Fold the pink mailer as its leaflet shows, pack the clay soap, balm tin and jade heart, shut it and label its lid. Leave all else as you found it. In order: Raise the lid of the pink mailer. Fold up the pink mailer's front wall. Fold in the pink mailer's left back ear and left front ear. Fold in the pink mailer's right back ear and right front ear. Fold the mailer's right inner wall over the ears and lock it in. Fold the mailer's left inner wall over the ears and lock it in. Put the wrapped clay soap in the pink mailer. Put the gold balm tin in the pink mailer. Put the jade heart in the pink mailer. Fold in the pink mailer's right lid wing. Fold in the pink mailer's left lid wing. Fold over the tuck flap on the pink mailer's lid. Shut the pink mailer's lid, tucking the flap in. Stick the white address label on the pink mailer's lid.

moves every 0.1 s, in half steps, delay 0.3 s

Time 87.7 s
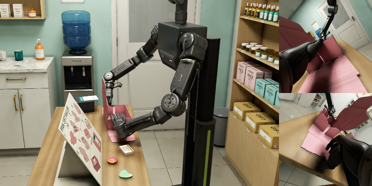C519 R454693737500598480500480402015t514519590i514557591m505537562r492534555l482533549e512616784 L477692653500578562525560424023t540411562i523379581m504371586r485378582l467397571e541634592

R505500478 Lt509507506
R504500480 Lt510507506
R502500486t500500501 Lt508506506
Lt508507506
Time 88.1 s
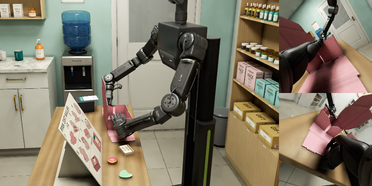C519 R455695735499598481500481402016t514520590i514559592m505537562r492534556l482533550e512617783 L478692653500578562525560424024t541411561i523379581m504371586r485378582l466397571e541634592

Rt500502500 Lt505506506
Lt505506506l498506506
Rt501503499 Lt506505506
Rt501504499
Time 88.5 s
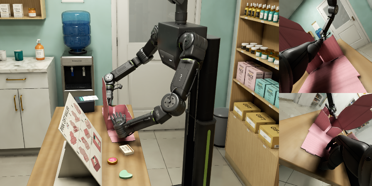C519 R455694734499598481500481402017t514518591i514559592m505537562r492534556l482533550e512617783 L478692654500578562525560424023t540411562i523379581m504371586r485378582l466397572e541634592

Rt501505499 Lt506505506
R501502490
Rt501506499 Lt507506505
R502500488
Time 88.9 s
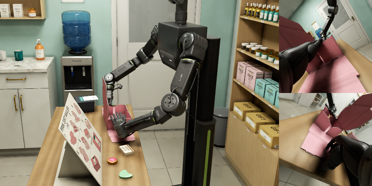C519 R455694734499598481500481402018t513517591i514559592m505537562r492534556l482533550e512617783 L478692653500578562525560424022t539410562i523379581m504371586r485378582l466397572e541634592

R501496490 Lt509507505
R502490488t502508498e498492508 Ll498506506
R502484488
R502474486t502509497 Lt511507506
R503464484t502510496 Lt509506506
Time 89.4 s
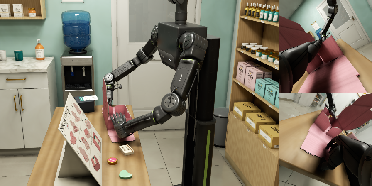C519 R455694734499598481500481402019t513516592i514559592m505537562r492534556l482533550e512616783 L478692653500578562525560424023t537411562i523379581m504371586r485378582l467397572e541634592

R505458478t502511496
R507454471t502511496
R509456465 Lt507505505
R509462461
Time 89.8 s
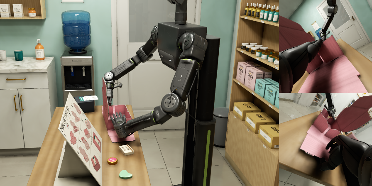C519 R455690733499598481500481402019t513516592i514559592m505537562r492534556l482533550e512613786 L478692653500578562525560424023t538411562i523379581m504371586r485378582l467397572e541634592

R509476467
R505488477
Lt508506505
Rt502504501 Ll497505505
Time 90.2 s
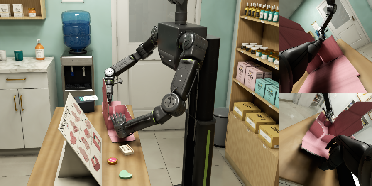C519 R456682729499598481500481402016t513519588i514559592m505537562r492534556l482533550e511609789 L478692653500578562525560424023t538410562i523379581m504371586r485378582l467397572e541634592

Rt502502502 Lt509506505
Rt502500503 Lt510506505
Rt501498504 Lt509506505
Rt501497504 Lt510506505
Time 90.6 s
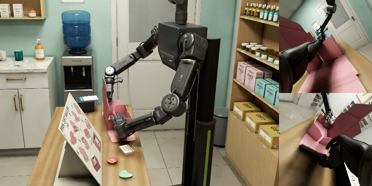C519 R456681728499598481500481402010t515525587i514559592m505537562r492534556l482533550e511609789 L478692653500578562525560424023t537410562i523379581m504371586r485378582l467397572e541634592

R503510499t501497504 Lt509506505
R498522512t501497504
R496536526498500499500 Lt509505505
R493546540494500500500t501498504 Lt509506505
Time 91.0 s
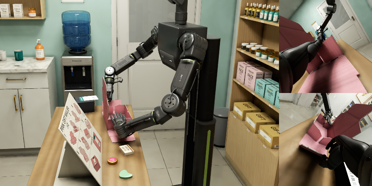C519 R456681728499598481500481402012t515523589i514559592m505537562r492534556l482533550e511609789 L478692653500578562525560424023t537410562i523379581m504371586r485378582l467397571e541634592

R500550544487500500500t501499502 Lt508505505
R532552544483500501500 Lt508506505
R559550540483500501500t500500499
R558538523t499501498 Ll497506506
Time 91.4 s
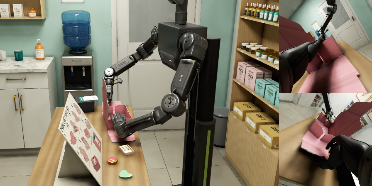C519 R455686733500598479500479402016t514519593i514559592m505537562r492534556l482533550e512613787 L478692653500578562525560424023t538410562i523379581m504371586r485378582l467397571e541634592

R537524502e520504502
R517512487
R507506479 Lt510506505
hold
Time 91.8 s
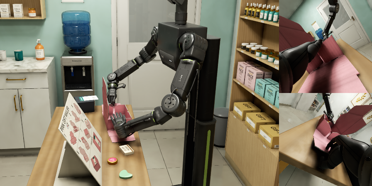C519 R463693738499596470500470404015t515520592i514559592m505537562r492534556l482533550e518616786 L478692653500578562525560424022t537410562i523379581m504371586r485378582l467397571e541634592

R502502488
hold
Rt501500499
hold
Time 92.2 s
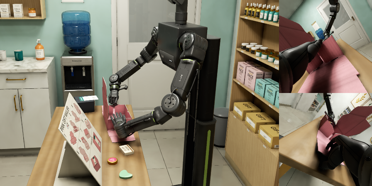C519 R464694736499596471500471404016t514519591i514559592m505537562r492534556l482533550e518616787 L478692653500578562525560424023t537410562i523379581m504371586r485378582l467397571e541634592

Rt501501499
R499500496 L510524501497500495500
R501498492t501501500 L510522501499500491500
R502492486503500499500 L512518502500500487500
R504484482509500499500 L512516502501500485500
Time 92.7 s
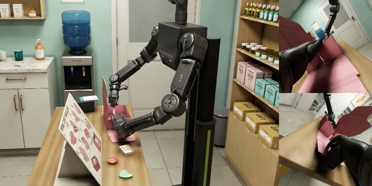C519 R464694736499596471500471404015t514520590i514559592m505537562r492534556l482533550e518616787 L478692653500578562525560424023t538410562i523379581m504371586r485378582l467397571e541634592

R502470480515500501500 L510516501500500487500t507505504
R503456478519500500500t500500501 L508518501l497506506
R504458482515500501500 Lt504503503
R504470487 Lt504503503
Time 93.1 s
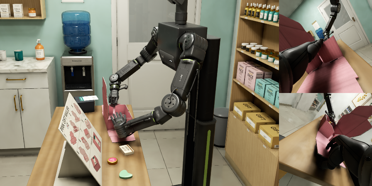C519 R464692734499597475500475403015t515520590i514559592m505537562r492534556l482533550e518613788 L479691653504578563527560425024t542412563i523379581m504371586r485378582l467397571e541634592

R502486494504502499500t499500500
Lt502502502
Lt501502502
R501500498500500500500t500500499 Lt500501502
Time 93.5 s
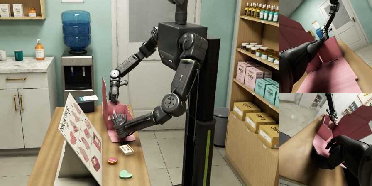C519 R465686732499598481500481402016t514519591i514559592m505537562r492534556l482533550e516607791 L479691653504578563528560425025t544413563i523379581m504371586r485378582l466397571e541634592

Rt500501499 Lt500501502l498507507
L503518499t500501501
R499498496 L498518499t499501501
R501488490 Lt499500501
R502478480502500501500 Lt502501501
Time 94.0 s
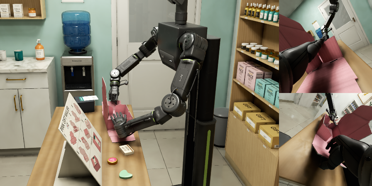C519 R465686732499598482499482402016t514519591i514559592m505537562r492534556l482533550e516607792 L479691653504578563527560425024t543412563i523379581m504371586r485378582l466397571e541634592

R502470473504500499500 Lt501501501
R502470469 Lt499501501
R501478477 Lt499500501
Lt502501501
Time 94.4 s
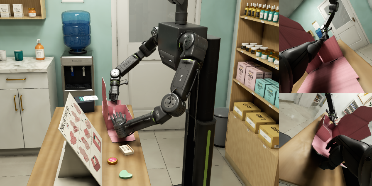C519 R465684730499598482500482402016t514520591i514559592m505537562r492534556l482533550e516605792 L478691653503578563527560424024t543412562i523379581m504371586r485378582l466397571e541634592

Lt501501501
Lt500501501l498508508
Lt500501501
Ri500499500
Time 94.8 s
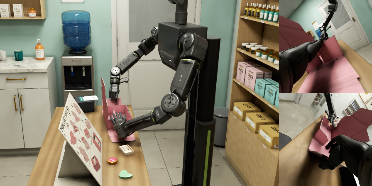C519 R466681727500599483499483401016t514519591i514559592m505537562r492534556l482533550e515604793 L478691653503578563527560424024t543412562i523379581m504371586r485378582l466396571e541634592

R498500499496498501500i500495500 L503518499500500494500t502501502
R497500501489494501500 L501518498498500499500
R497502501481492500500t500501500i500495500 L501518498497500501500
R499504504477490499500t500501500i501495500 Lt498500501l498508508
R499504504473490498500t500501500i501495500
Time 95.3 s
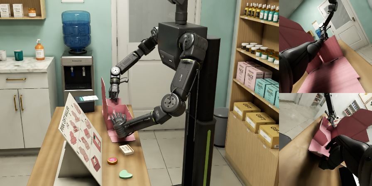C519 R466681727499598482500482402014t514519591i514557592m505537562r492534556l482533550e515604793 L478691653503578563527560425024t544412562i523379581m504371586r485378582l466397571e541634592

R499504504471490499500t500500499i501495500 Lt498500501
R497502501475492498500t500499500i500495500 Lt498500501
R498502499484494499500i500495500
Ri501495500 Lt499501502l499507506
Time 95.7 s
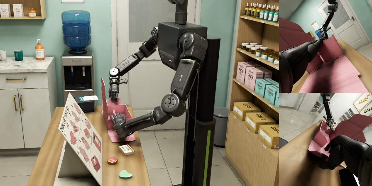C519 R465681728501595469505469405011t514520591i515551592m505537562r492534556l482533550e517610790 L477691653500578562525560424023t542411562i523379581m504371586r485378582l466398572e541634592

Rt500501500
Rt500505499i501497498m500500499r500500499 Ll499506506
Rt500510497i501494495m500500497r500500498l500500498 Ll499505505
Rt501514495i502491493r500500497l501500498 Ll499505505
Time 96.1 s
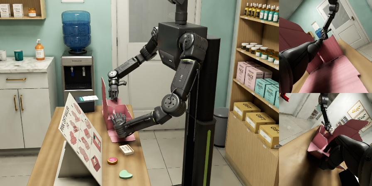C519 R465681728503592460508460409010t514519591i516545592m505537562r492534556l482533550e518613788 L478692653500578562524560424023t540410562i523379581m504371586r485378582l466399573e541634592

Rm500500497
Rt501512496i501491496m500500497r500500498l501501498
Ri502491496r500500498 Lt501502502l499505505
Rt501513495i502490494m500500497r500500498l500500498
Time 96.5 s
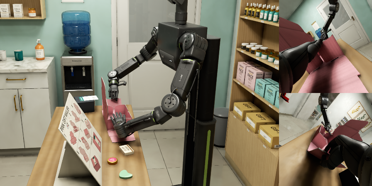C519 R465681728503592460508460409000t515527589i517540588m506537560r492534553l482533548e518613788 L477692653500578562525560424023t540411562i523379581m504371586r485378582l467398573e541634592

Rt502515493i503489492r500500498l500500498 Ll498505505
Rm500500497r500500498 Lt502502503
Rr500500498l500500498 Lt501501503
Ll498506506
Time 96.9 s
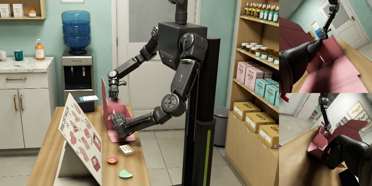C519 R465681728503592460508460409000t514527590i517539590m506537556r492534551l482533546e518613788 L477692653500578562525560424023t539411562i523379581m504371586r485378582l467398572e541634592

Rm500501498r499501498l500501498
Lt501502502
R499500497502500501500
R502494488514498502500e488478511 L508516501499500489500t502502502l497506506
R504488476527496502500r500501499e477462518 L514516502501500484500t505503502
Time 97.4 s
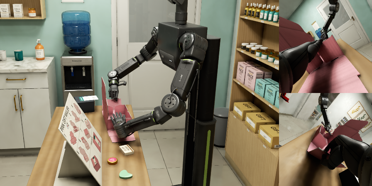C519 R465681728503592460508460409000t514527590i517539590m506538553r492534548l482534543e518613788 L478692653500578562525560424023t539411563i523379581m504371586r485378582l467398572e541634592

R505482470533496502500
R505482472532498504500
R503484478528500503500
R502486480528500503500
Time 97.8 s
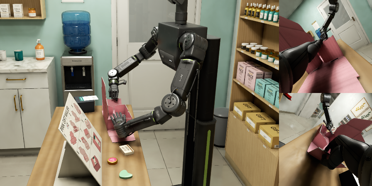C519 R466680725503596471510471405000t514527590i517539590m506538553r491535547l482535543e515609790 L478691653503578563527560424024t541412563i523379581m504371586r485378582l466397571e541634592

R504482476533500502500 L508520501499500491500t501501501l499508508
R506476468539500504500
R507470466536502505500
R507466466528502505500
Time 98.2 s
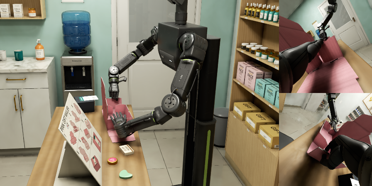C519 R466678723501599488511488401000t514527591i517539590m506538553r491535547l482535543e511604792 L478691653503578563527560425024t542412563i523379581m504371586r485378582l465396571e542634592

R504472474518502504500i503488490r500501500l500501500 Lt501501501
Ll500509509
Lt501501501
Ll501509510
